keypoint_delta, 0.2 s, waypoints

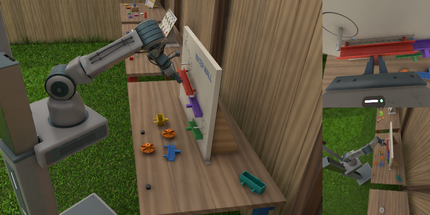R 111 691 1438, 60 77 21, 15 14 -98, 13. Base. Camera 967, 1 52 86, 100 -2 0

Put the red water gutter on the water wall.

R503500500503500488499497513 B500500500
